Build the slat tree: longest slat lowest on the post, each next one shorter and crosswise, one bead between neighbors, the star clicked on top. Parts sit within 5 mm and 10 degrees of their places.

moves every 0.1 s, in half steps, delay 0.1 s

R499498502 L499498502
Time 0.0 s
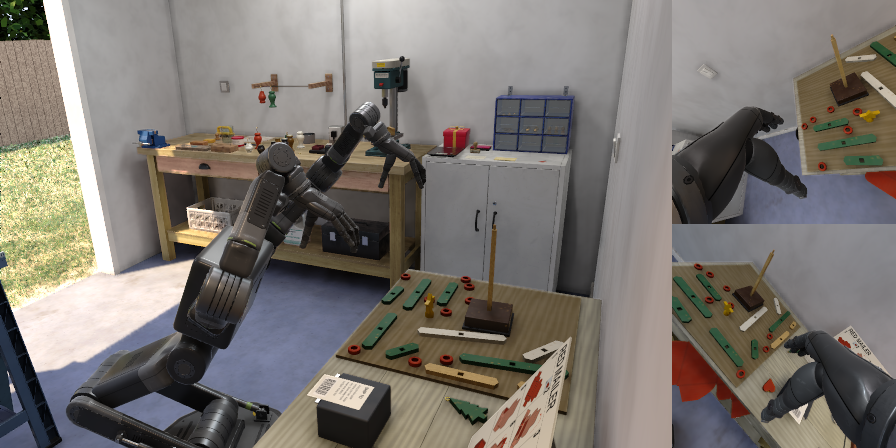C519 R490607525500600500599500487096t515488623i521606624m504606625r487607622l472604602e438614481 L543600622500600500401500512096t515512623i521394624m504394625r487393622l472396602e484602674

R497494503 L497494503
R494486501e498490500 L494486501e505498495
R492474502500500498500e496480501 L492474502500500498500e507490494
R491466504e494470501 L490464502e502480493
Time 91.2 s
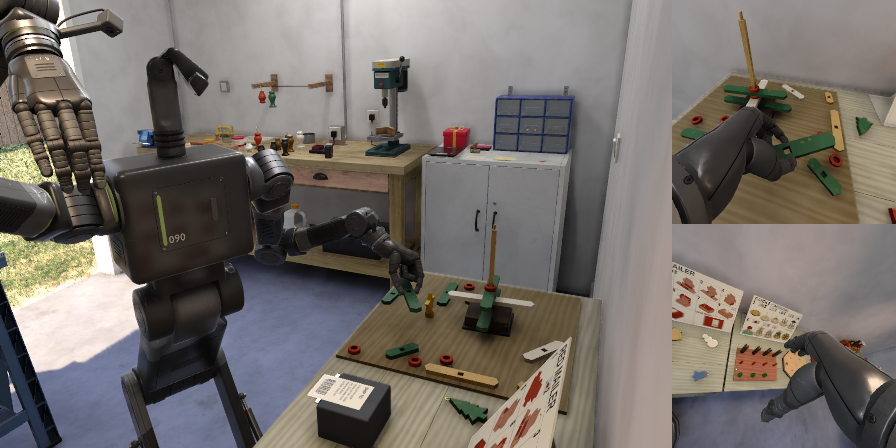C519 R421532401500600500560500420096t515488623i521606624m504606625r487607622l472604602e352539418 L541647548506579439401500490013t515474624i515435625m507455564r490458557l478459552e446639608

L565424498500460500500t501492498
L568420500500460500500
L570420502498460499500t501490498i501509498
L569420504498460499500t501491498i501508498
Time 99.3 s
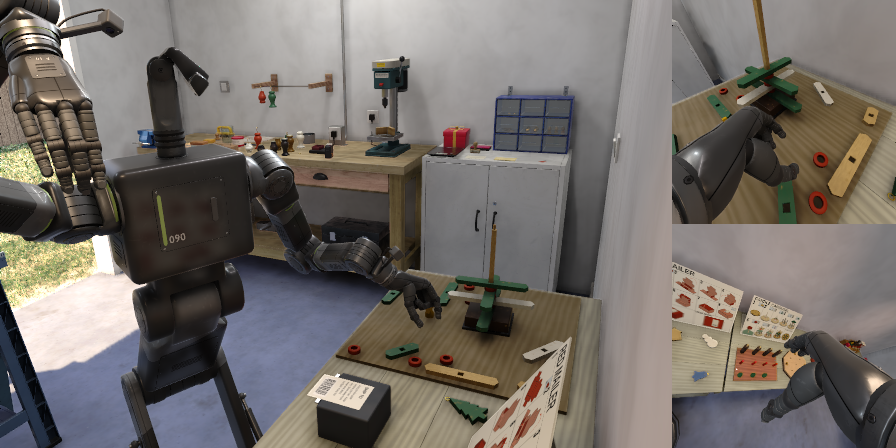C519 R421532400500600500560500420096t515488623i521606624m504606625r487607622l472604602e352539418 L548662529532584456419500442029t515484624i515423626m506457574r490460566l479461559e471643600

L457542431505508504500e494524457
L466534443505506504500
L475524457505504504500
L486512476
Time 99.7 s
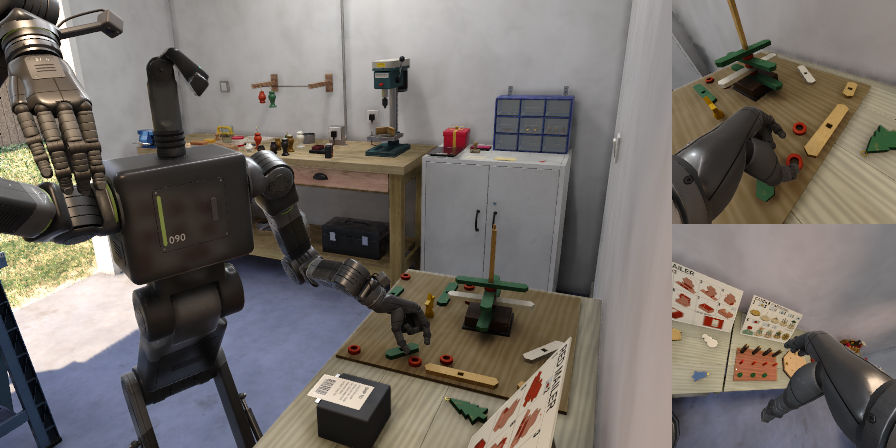C519 R421532400500600500560500420096t515488623i521606624m504606625r487607622l472604602e352539418 L539670515528586457416500446029t515484624i515423626m506457574r490460566l479461559e469648591

L495504490
hold
hold
hold
hold
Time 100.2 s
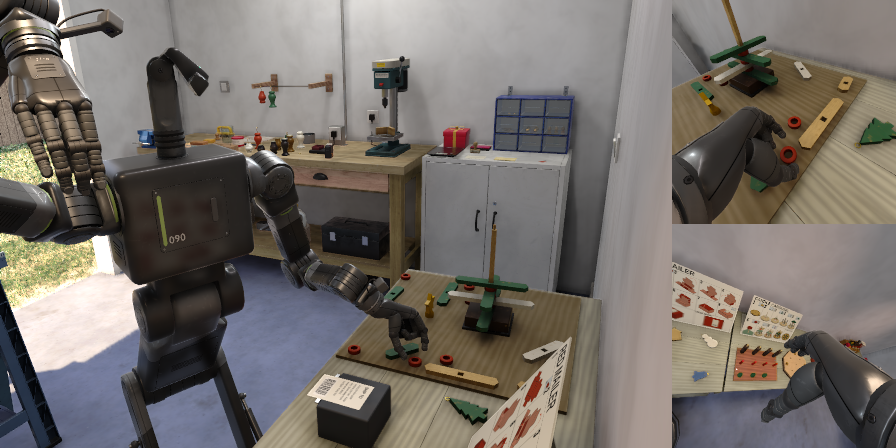C519 R421532400500600500560500420096t515488623i521606624m504606625r487607622l472604602e352539418 L538671513527587458416500446029t515484624i515423626m506457574r490460566l479461559e469649588

L504500501
L503500503
L503500503
hold
hold
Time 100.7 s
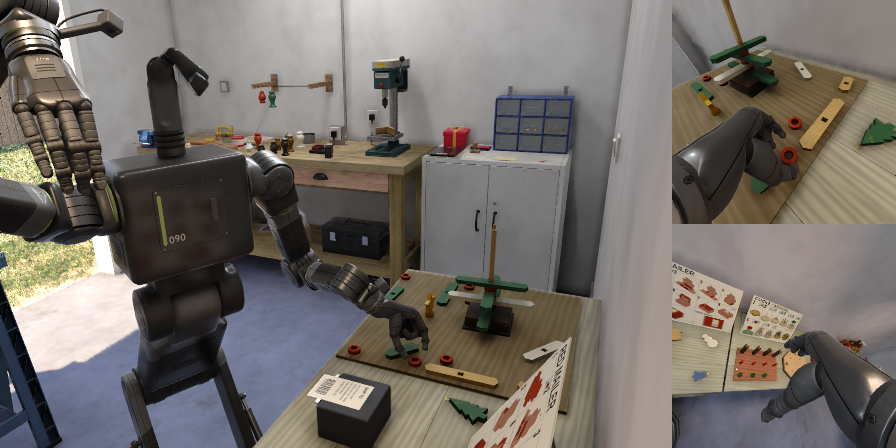C519 R421532400500600500560500420096t515488623i521606624m504606625r487607622l472604602e352539418 L538671514527587458416500446029t515484624i515423626m506457574r490460566l479461559e469649589

hold
L501512498t500495500i500506500
L501524498
L498528499t500495500i500506500
L498522499t500496500i500506500
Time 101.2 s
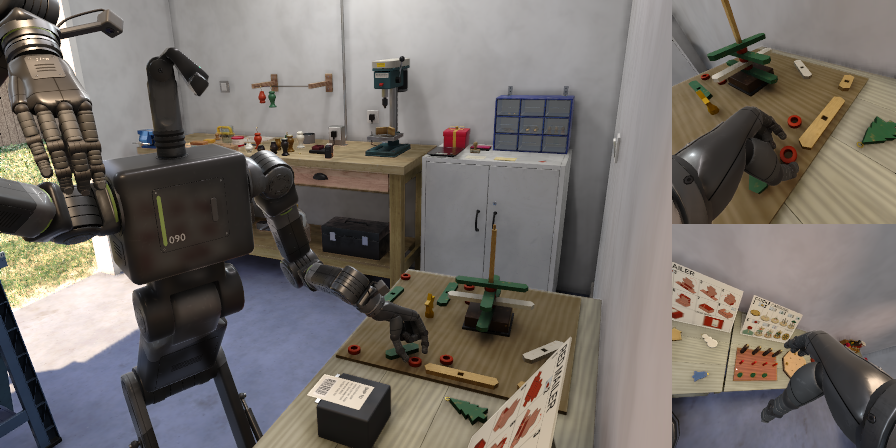C519 R421532400500600500560500420096t515488623i521606624m504606625r487607622l472604602e352539418 L538674513527587458416500446023t515480624i515427626m506457574r490460566l479461559e468649589

L500514500t500496500i500506500
L500508500t500496500i500506500
Lt500496500i500506500
Lt500499500i500503499
